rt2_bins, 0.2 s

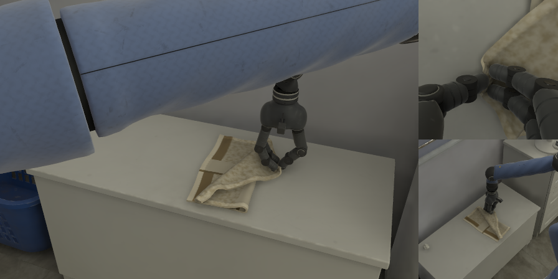R 823 -418 482, 0 0 -100, -10 100 0, 0, tips 0 -10 173, 15 10 175, -15 9 175. Camera -103 -590 1120, 79 31 -53, 36 -93 0

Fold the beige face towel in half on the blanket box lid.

0 129 128 135 128 128 117 255 128 130 128 128 126 128 128 126 128
